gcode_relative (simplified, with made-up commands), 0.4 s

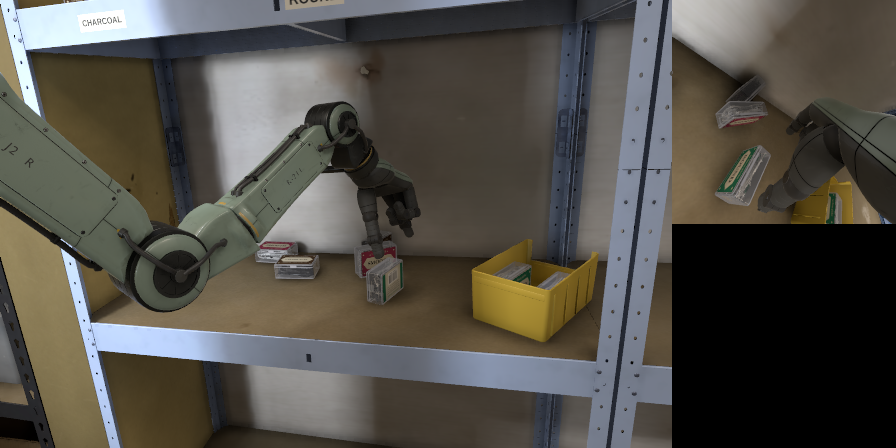R 652 -367 108, -8 -24 -97, 94 -34 1, 72, tips 19 -6 149, 19 118 150, 8 53 89, -13 48 80. Camera -187 -482 397, 92 25 -29, 24 -97 -6

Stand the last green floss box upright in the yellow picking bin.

G91 G1 X-17.4 Y15.8 Z-13.3 A-0.3 B-0.1 C-0.8 S71.9
